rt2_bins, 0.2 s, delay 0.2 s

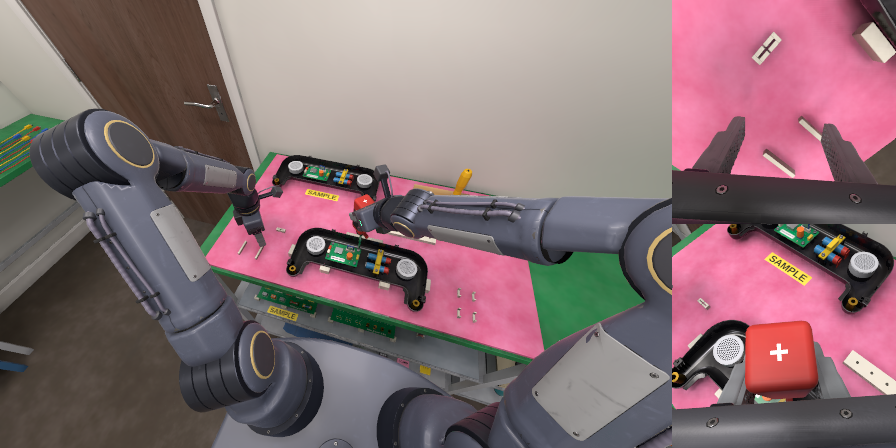R 470 79 208, 49 49 -72, 71 -71 0, 42. L 417 385 64, 0 0 -100, -78 -62 0, 69. Base. Camera 44 23 716, 58 17 -80, 29 -96 0

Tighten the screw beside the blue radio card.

0 128 128 125 130 129 125 184 128 128 128 128 128 128 94 128 128 128
